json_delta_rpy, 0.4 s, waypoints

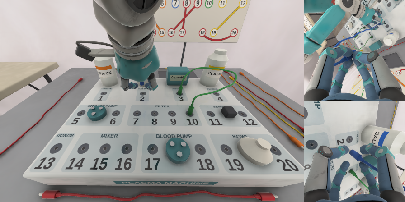R 408 29 915, 60 1 -80, 57 -71 41, 32, tips 0 -23 123, 23 0 123, 0 23 123, -23 0 123. L 474 81 1247, -43 -43 -79, -11 89 -43, 6, tips 0 5 122, 14 0 121, 0 -14 122, -5 0 123. Base. Head 0 41. Camera 161 0 1052, 75 0 -66, 0 -100 0

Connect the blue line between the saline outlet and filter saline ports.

{"right": {"position": {"x": 0.0, "y": 0.0, "z": -0.5}, "grip": 0.18, "thumb": {"thumb_x": 0.0, "thumb_y": 5.0, "thumb_z": 0.0}, "index": {"index_x": -5.0, "index_y": 0.0, "index_z": 0.0}, "middle": {"middle_x": 0.0, "middle_y": -5.0, "middle_z": 0.0}, "ring": {"ring_x": 5.0, "ring_y": 0.0, "ring_z": 0.0}}, "left": {"position": {"x": 0.1, "y": 0.0, "z": 0.0}, "grip": 0.00, "thumb": {"thumb_x": 0.0, "thumb_y": -11.9, "thumb_z": -7.7}, "index": {"index_x": -16.1, "index_y": 0.0, "index_z": -9.0}, "middle": {"middle_x": 1.0, "middle_y": 15.9, "middle_z": -9.2}, "ring": {"ring_x": 20.6, "ring_y": 0.0, "ring_z": -14.6}}, "base": {"forward": -0.2, "left": 0.0, "turn_left": 0.0}}
